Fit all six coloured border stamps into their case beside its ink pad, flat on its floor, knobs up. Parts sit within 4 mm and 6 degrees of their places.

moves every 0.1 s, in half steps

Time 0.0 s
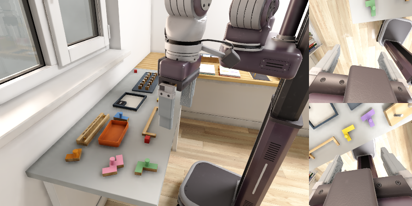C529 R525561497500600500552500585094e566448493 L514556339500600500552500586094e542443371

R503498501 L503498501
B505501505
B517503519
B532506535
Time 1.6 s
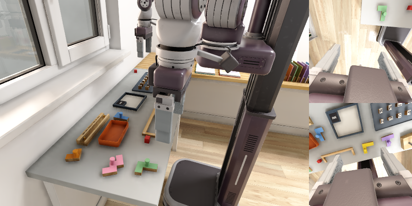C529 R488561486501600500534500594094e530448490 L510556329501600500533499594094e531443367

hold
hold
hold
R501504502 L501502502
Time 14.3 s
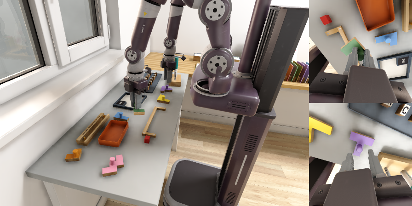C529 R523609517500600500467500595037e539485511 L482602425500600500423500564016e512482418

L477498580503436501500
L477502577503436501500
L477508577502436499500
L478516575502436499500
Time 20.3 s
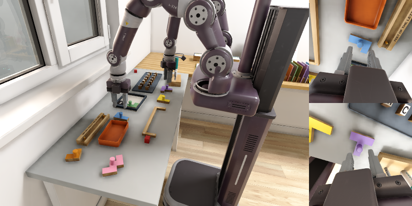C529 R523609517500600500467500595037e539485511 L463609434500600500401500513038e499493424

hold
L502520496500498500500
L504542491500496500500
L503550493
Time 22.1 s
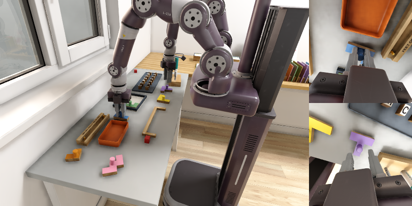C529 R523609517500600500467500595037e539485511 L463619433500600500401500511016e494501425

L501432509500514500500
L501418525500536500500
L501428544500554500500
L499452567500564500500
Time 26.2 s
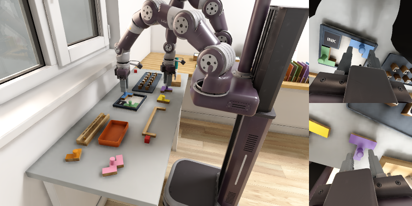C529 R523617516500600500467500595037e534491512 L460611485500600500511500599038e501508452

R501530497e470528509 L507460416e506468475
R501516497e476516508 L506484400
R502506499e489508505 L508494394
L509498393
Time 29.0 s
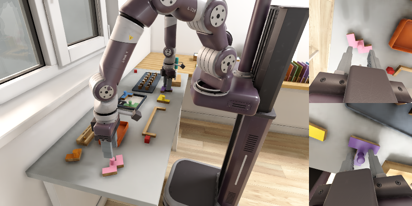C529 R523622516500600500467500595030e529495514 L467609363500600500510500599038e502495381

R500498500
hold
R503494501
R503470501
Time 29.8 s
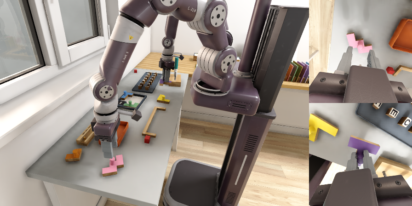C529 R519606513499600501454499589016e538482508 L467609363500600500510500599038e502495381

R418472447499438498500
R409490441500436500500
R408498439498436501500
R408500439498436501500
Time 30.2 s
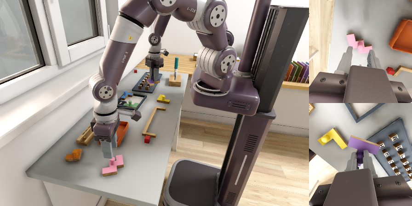C529 R499602501501600501418500557016e533485499 L467609363500600500510500599038e502495381

R409500441499436503500
R409504441499434503500
R409510441497436502500
R417520446497440502500
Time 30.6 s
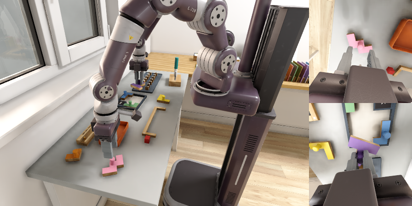C529 R479603489501600500401501512016e523494492 L467609363500600500510500599038e502495381

R427526451499446503500
R444524462499456503500
R461516475499468503500
R480508487499484503500
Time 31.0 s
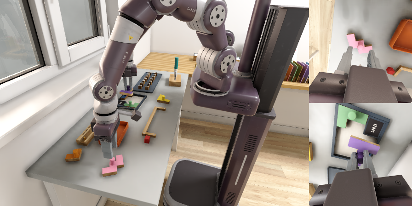C529 R465608480500600500402500479016e516504487 L467609363500600500510500599038e503495381

R495502496
hold
hold
R504500507
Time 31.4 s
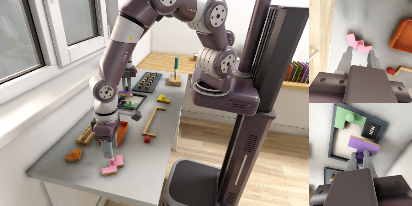C529 R464609480499600500403500477016e516505487 L467609363500600500510500599038e503495381

R505504511
R505510509
R505518504
R503528501
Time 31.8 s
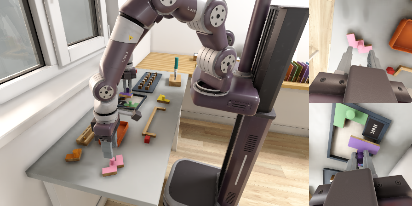C529 R465612481500600500403500477016e515507487 L467609363500600500510500599038e502495381

R503534501
R503526501
R501516502
R501512502
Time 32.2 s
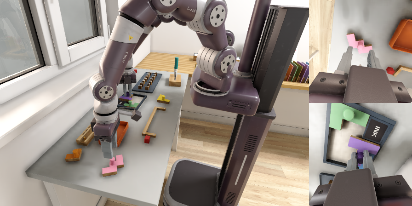C529 R465618481500600500403500477016e514511487 L467609363500600500510500599038e502495381

R500512500
R500510500
R500508500
R500504500
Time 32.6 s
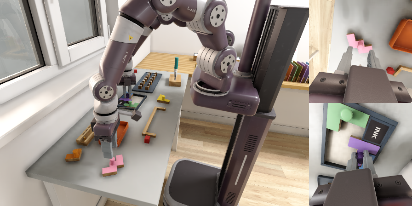C529 R465620481500600500403500477016e513513487 L467609363500600500510500599038e502495381

hold
hold
R501498502
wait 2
R501498502
hold
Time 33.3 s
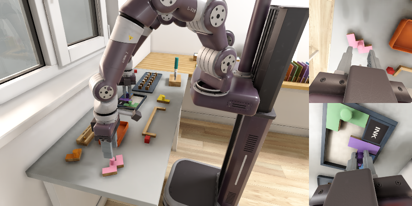C529 R464620481500600500403500477016e513513487 L467609363500600500510500599038e502495381

hold
R500500500
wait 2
R501500502500498500522
hold
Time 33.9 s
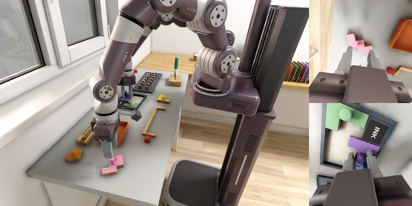C529 R464620481500600500403500476039e512514487 L467609363500600500510500599038e502495381

hold
hold
R503492501 L503500501
R503470501 L504520500500498500500
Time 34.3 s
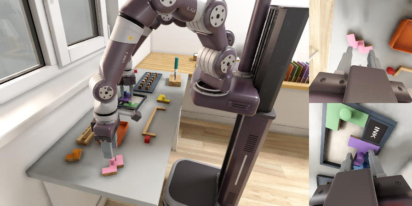C529 R464619481500600500403500476038e512513487 L467610363500600500510500599038e502495381

R504444502 L504540500
R514424510 L504546500498498501500
R525412522 L504544502
R541414536 L504530502
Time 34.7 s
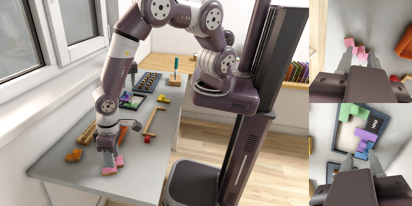C529 R468602484499600500403499476038e518501489 L467620363500600500509500600038e498502379

R557428550 L503516501
R567442560 L503506501
R572454564
R577464568
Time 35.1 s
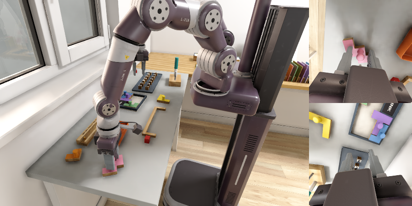C529 R482591497499600500403499476038e530486496 L467622362500600500509500600038e498504379

R578472569
R576482566
R569488558
R554492546
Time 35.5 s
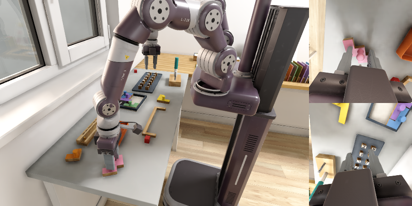C529 R498587510499600500403499476038e542477502 L467622362500600500509500600038e498504379

R540496534
R522500520
R510500508
hold
hold
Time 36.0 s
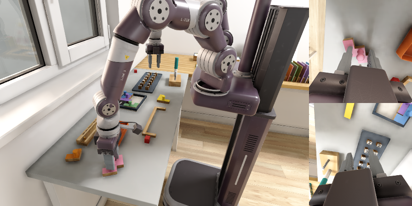C529 R501587513500600500403500476038e545476504 L467622362500600500509500600038e498504379

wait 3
L502496503
hold
hold
L503498501
hold
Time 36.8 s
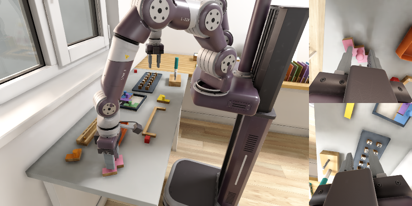C529 R501587513500600500403500476038e545476504 L468622363500600500509500600038e498503379

L503498501500500500462
hold
hold
hold
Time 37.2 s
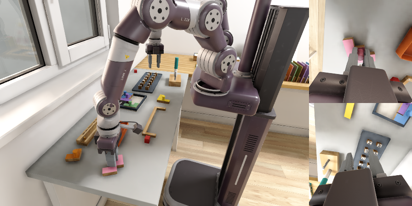C529 R501587513500600500403500476038e545476504 L468622363500600500509500600016e498504379

L501484502
L501458502
L504432510500502500500
L504416526500508500500
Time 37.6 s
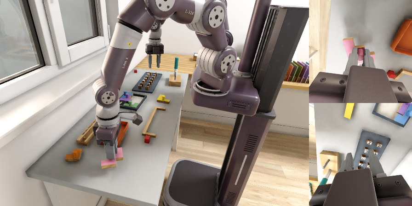C529 R501587513500600500403500476038e545476504 L468611364500600499510501599016e501497381

L505424551500512500500
L506452578502512499500
L506476597502514499500
L508490603502514499500
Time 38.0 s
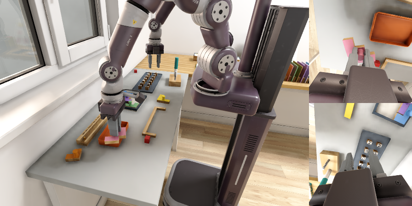C529 R501587513500600500403500476038e544476504 L468602381500600499520501598016e506488392

L509498605502514499500
L509500605502514499500
L509500605503514501500
L509498605503514501500
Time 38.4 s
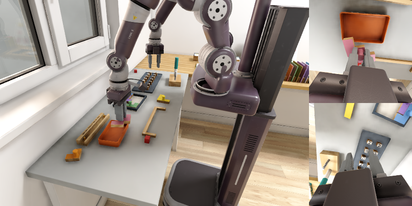C529 R501587513500600500403500476038e544476504 L470602404500600499530501595016e507486405

L509498605502516499500
L507500606502516499500
L507500606503514501500
L509500605503514501500
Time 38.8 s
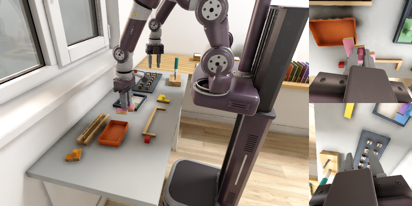C529 R501587513500600500403500476038e544476504 L471602427499600499541502591016e507486417

L509498605502514499500
L509498605502514499500
L510502604503514501500
L509508605503514501500
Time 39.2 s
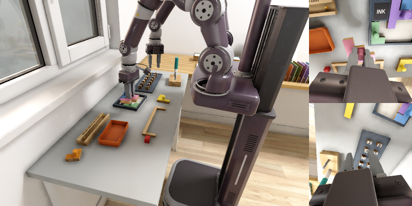C529 R501587513500600500403500476038e545476504 L473603449499600499551502586016e509488430

L508514601502514499500
L507520592502514499500
L507520576503510501500
L506518555503508501500
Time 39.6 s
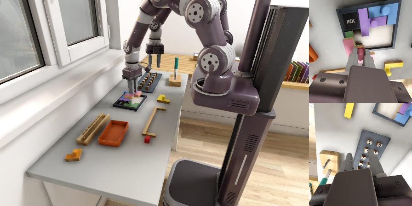C529 R501587513500600500403500476038e545476504 L474607468500600499558501581016e508494442

L505512535
L502504515
hold
hold
hold
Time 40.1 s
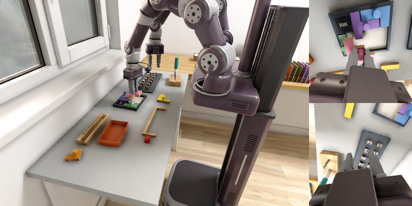C529 R502587513500600500403500476038e545476504 L474608471500600499559501581016e508496445

L502498499500502500500
L502502499
L502506499500500500500
L501508497500498500500
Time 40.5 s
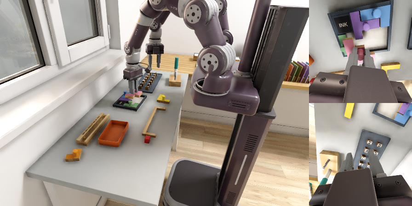C529 R502587513500600500403500476038e545476504 L474609471500600499560501580016e508497445

L501510497
L501510497
L502510499500498500500
L502508499
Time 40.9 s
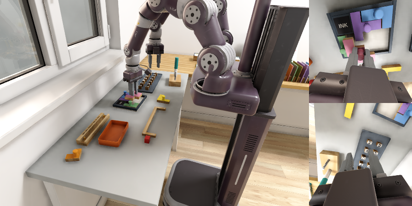C529 R501587513500600500403500476038e545476504 L474612470500600499558501581016e507498445

L502508499
L502510499
L502510499
L502508499
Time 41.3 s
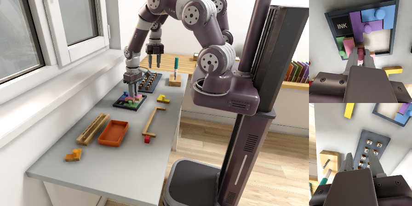C529 R501587513500600500403500476038e545476504 L474614470500600499558501581016e506500446

L502510499
L502510499
L502508499
L502508499
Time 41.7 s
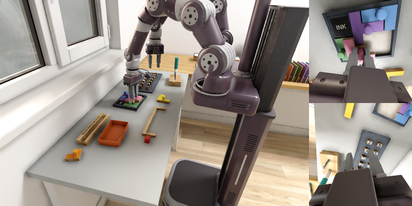C529 R501587513500600500403500476038e545476504 L474617470500600499558501581016e505502447

L502508499
L502506499
L502506499
L502508499
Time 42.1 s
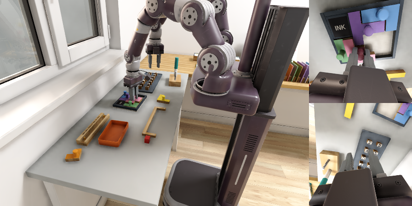C529 R502587513500600500403500476038e545476504 L474619470500600499558501581016e505503447

L501508497
L501508497501502502500
L502506499
hold
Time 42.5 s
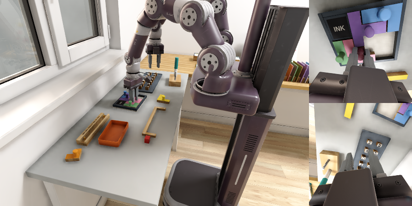C529 R501587513500600500403500476038e545476504 L474621470500600500559501581016e504504447

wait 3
L501500497
hold
hold
L501500497500500500522
hold
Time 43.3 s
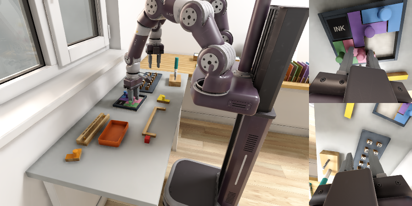C529 R502587513500600500403500476038e545476504 L474621470500600500559501581039e504505447

L500500500
hold
R502500496 L502494499
R511504477 L502470499
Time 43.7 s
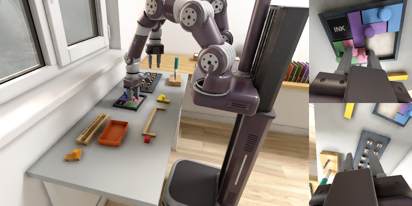C529 R502587512500600500403500476038e545476504 L474620470500600500559501581038e504504447

R522512451 L499444494500498500500
R529526433500502500500 L490434469500492500500
R534540422 L478440438500484500500
R535550420 L466462415499480498500
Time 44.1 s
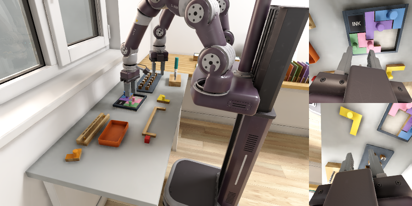C529 R508594497500600501403500477038e543477498 L470607461499600500552500585038e506495440

R533554421497502499500 L461486402499478498500
R531556429 L458498397499476498500
R528552438 L459500396498474501500
R523542453 L459500396498474501500
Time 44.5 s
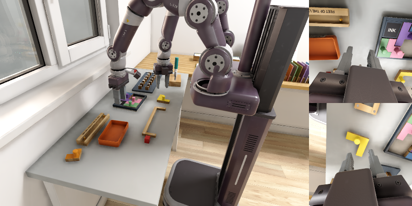C529 R514606483500600500403500478038e537483488 L461606439500600500536500593038e501493427

R517530466 L460498398498474501500
R508514483 L460498398498476501500
R504504495 L460500398498476501500
L460500398498474501500
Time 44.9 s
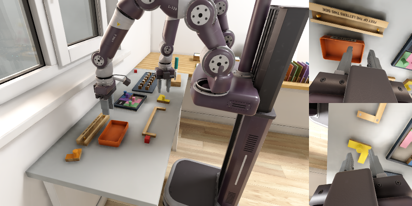C529 R515610479500600500402500478038e535486484 L451606417500600500517500598038e496495415

L458498397498474501500
L458500397498476501500
L459500399498476501500
L460502398498474501500
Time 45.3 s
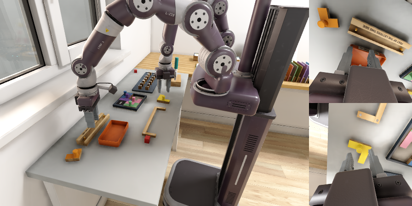C529 R515609479500600499402500478038e535486484 L442607394500600501498499600038e491499402

L461504399498474501500
L463508405498478501500
L466510415498480501500
L475510433498482501500
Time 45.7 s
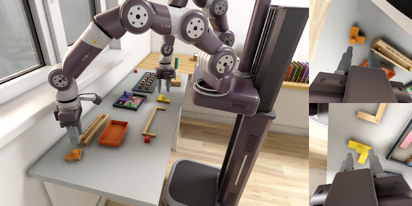C529 R515609479500600499402500478038e535486484 L433609375500600501482499598038e487508391

L483508454498488501500
L492504476498494501500
hold
hold
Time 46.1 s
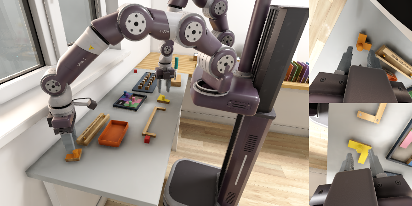C529 R515609479500600499402500478038e535486485 L431610370500600500478500598038e485512387

L501498502
hold
R503502501
R506518501
R507536500
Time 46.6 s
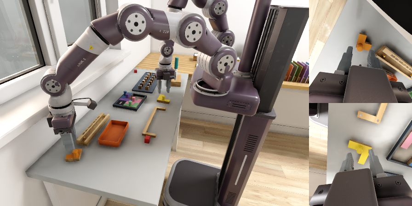C529 R515611479501600499402500478038e534487484 L431610370500600500478500598038e485512387

R504544500501500502500
R503540501
R503528501
R501518502
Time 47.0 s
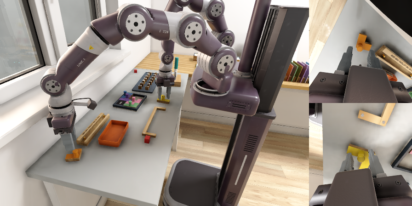C529 R516620479500600500402500478038e529494482 L431610370500600500478500598038e485512387

hold
hold
R503498501
hold
R503500501500500500462
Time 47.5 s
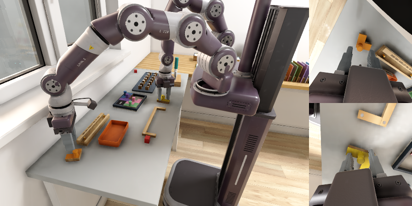C529 R516621479500600500402500478038e528495482 L431610370500600500478500598038e485512387

hold
hold
hold
R503494501
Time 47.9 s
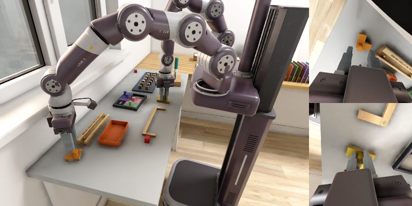C529 R516621479500600500402500478016e528496482 L431610370500600500478500598038e485512387

R501470502
R499444503500506500500
R489430502500526500500
R474428504500546500500
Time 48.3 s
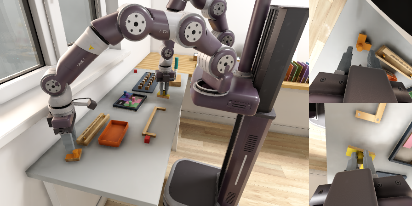C529 R514611479500600500401500487016e534487484 L431610370500600500478500598038e485512387

R457442506500558500500
R441464508499564498500
R433482509500568500500
R431494510500566500500
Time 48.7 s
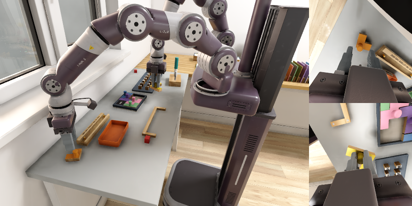C529 R502602481500600500406500534016e535484487 L431610370500600500478500598038e485512387

R431500510501566502500
R433502509501566502500
R433506509501564502500
R433512509499564503500
